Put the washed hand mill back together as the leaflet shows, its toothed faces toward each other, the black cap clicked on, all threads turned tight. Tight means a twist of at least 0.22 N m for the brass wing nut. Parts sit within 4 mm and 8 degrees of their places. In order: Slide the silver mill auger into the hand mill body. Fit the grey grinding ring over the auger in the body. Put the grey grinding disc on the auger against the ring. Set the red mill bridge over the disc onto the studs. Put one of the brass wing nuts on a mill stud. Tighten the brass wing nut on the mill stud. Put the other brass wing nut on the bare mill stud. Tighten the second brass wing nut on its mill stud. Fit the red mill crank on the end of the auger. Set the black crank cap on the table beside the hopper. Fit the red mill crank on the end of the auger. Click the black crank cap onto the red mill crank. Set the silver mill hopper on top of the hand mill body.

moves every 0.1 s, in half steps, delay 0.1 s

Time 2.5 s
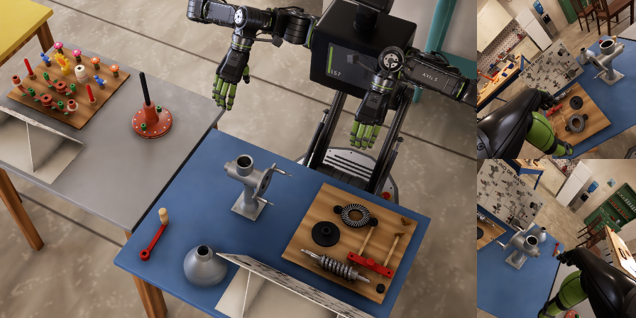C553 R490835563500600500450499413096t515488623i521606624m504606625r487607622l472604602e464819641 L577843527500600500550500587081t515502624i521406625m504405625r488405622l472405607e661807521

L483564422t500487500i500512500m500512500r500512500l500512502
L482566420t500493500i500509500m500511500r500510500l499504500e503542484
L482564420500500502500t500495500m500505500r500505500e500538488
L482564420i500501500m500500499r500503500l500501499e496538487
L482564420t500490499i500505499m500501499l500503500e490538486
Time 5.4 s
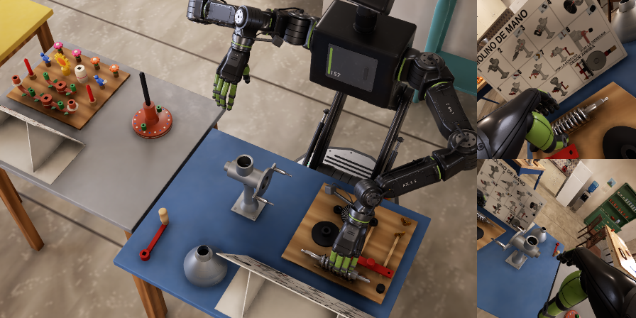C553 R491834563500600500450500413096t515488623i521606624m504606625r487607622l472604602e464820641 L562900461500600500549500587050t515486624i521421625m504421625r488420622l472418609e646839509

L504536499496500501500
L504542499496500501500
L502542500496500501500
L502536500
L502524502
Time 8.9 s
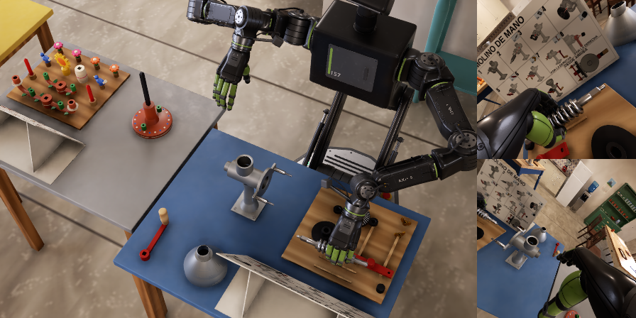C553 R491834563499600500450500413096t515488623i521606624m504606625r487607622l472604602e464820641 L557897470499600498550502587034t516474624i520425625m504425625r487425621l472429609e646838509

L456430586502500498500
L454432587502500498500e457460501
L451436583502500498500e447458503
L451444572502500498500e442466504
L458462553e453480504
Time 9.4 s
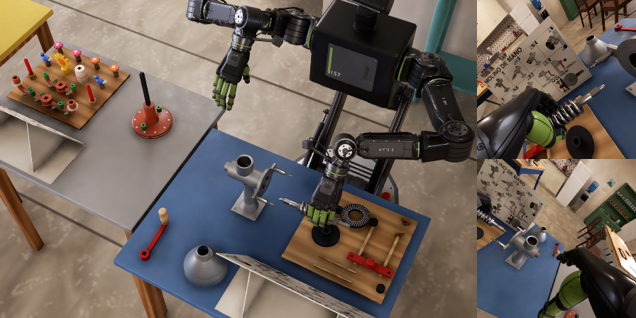C553 R490834563500600500450500413096t515488623i521606624m504606625r487607622l472604602e464819641 L544881492500600500549500587034t516474624i520425625m504425625r487425621l472429609e634829510

L470476533e465486504
L487488516t500472490l500501500
L499492506
hold
hold
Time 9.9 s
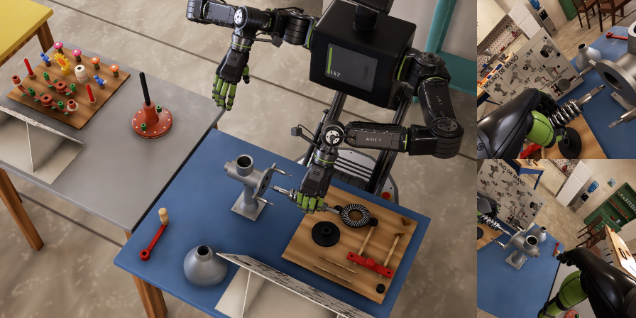C553 R490834563500600500450500413096t515488623i521606624m504606625r487607622l472604602e464819641 L540879496501600501549499587034t516474624i520425625m504425625r487425621l472429609e630827510

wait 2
L495494503500502500500
L488494508502502500500
L475492516502502500500
L466492520502502500500t499472490
L459492523502502500500
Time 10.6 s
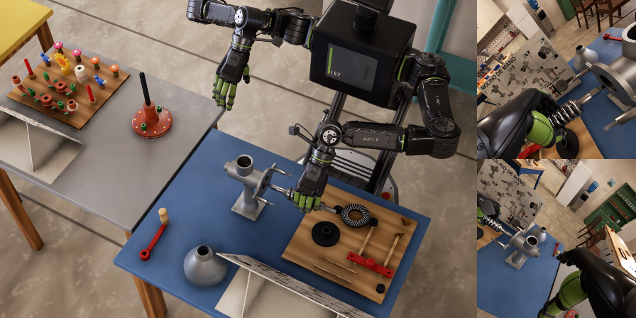C553 R490834563500600500450500413096t515488623i521606624m504606625r487607622l472604602e464819641 L537878498501600502550498586034t516474624i520425625m504425625r487425621l472429609e627827510

L459494523502502500500
L459494523502504502500
L464494522502504502500e462496509
L473492517e468496509
L479492513e474496508
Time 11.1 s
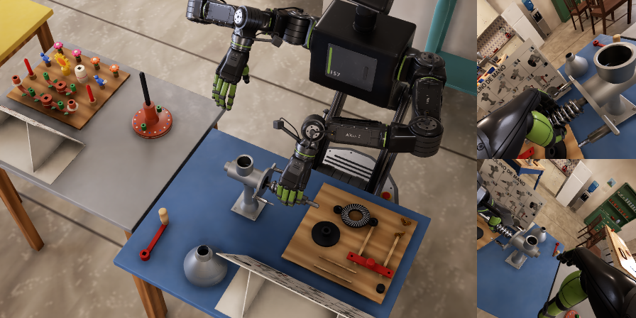C553 R490834563500600500450500413096t515488623i521606624m504606625r487607622l472604602e464819641 L525879504501600504553496585034t515474624i520425625m504425625r487425621l472429609e616827512

L488494508
L495494505
L499494504
hold
hold
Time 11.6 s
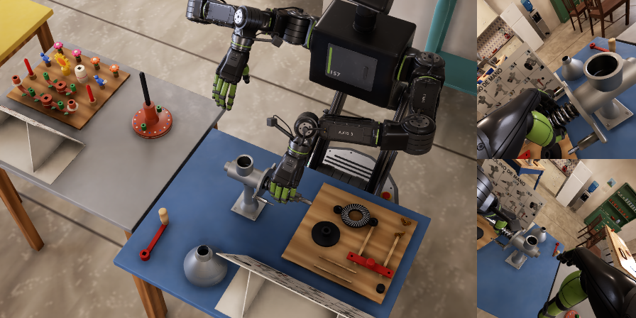C553 R490834563500600500450500413096t515488623i521606624m504606625r487607622l472604602e464819641 L521878506500600504553496585034t515474624i520425625m503425625r487425621l472429609e612827513

hold
hold
L504494501
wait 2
L497494504
L490494508
L479494517
L472494519
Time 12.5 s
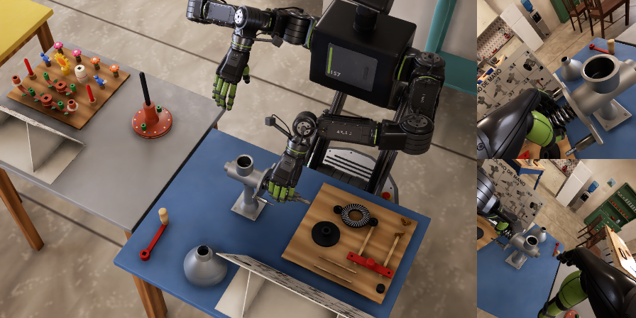C553 R490834563500600500450500413096t515488623i521606624m504606625r487607622l472604602e464819641 L520878507500600504553496585034t515474624i520425625m503425625r487425621l472429609e611827514

L474494518
L484494511
L495494505
hold
Lt499472490m501509497
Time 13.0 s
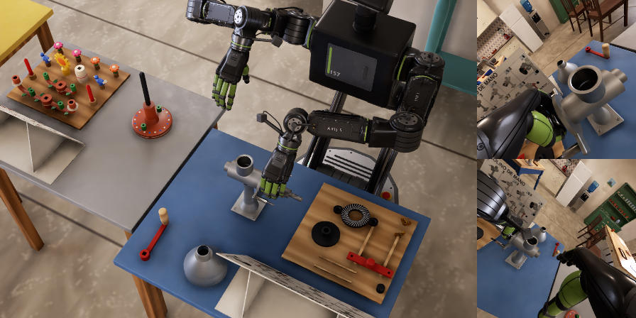C553 R490834563500600500450500413096t515488623i521606624m504606625r487607622l472604602e464819641 L515878510500600504553496585034t515474624i520425625m503425625r487425621l472429609e605827516

hold
L502498502500500500500t499479493i500512498m501507498r501503500
Lt499493498i500504499m500502499r500501500l500501500
Lt500501500i500499500m500499500r500499500l500499500
Lt500503500i500497500m500497500r500497500l500496500
L504496501t500504500i500495500m500495500r500495500l500494500
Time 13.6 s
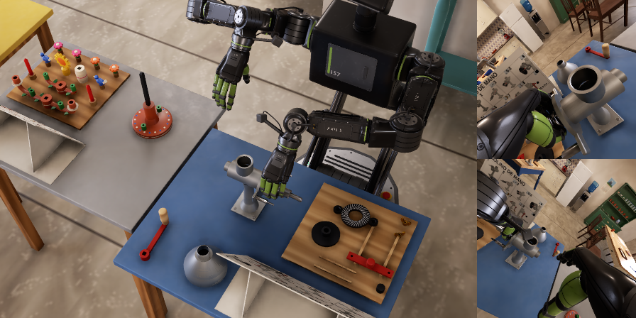C553 R490834563500600500450499413096t515488623i521606624m504606625r487607622l472604602e464819641 L514878510500600504553496585036t515475624i520424625m504424625r487424622l472429609e605827516

Lt500509500i500495500m500495500l500492500
Li500498500m500499500r500501500
Lt500505500i500503500m500503500
Lt500501500
hold
